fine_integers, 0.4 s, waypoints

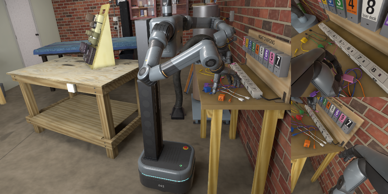R 422 -431 1058, 3 16 -99, 70 70 14, 96, tips 17 -13 122, 29 106 123, 6 107 125, -18 107 121. L 466 101 1029, 30 -26 -92, -10 -97 24, 0, tips 15 -38 107, 24 -49 109, 6 -45 63, -14 -43 57. Base. Camera 405 -1438 1438, -33 86 -39, 94 33 -8
42192,-43126,105788,-11733,-28610,-2523,9600,1684,-1270,12193,2906,10596,12350,560,10700,12461,-1797,10679,12108,46616,10147,102914,28480,-892,4563,0,1499,-3833,10697,2412,-4938,10890,560,-4532,6307,-1357,-4303,5652,0,0,0

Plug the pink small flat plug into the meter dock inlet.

42174,-43131,105812,-11725,-28607,-2547,9600,1682,-1267,12194,2905,10593,12350,560,10697,12462,-1797,10676,12109,53591,3421,102679,29519,5067,6294,0,1901,-4933,10197,2313,-3853,10113,560,-4534,6299,-1349,-4312,5655,-1,0,5
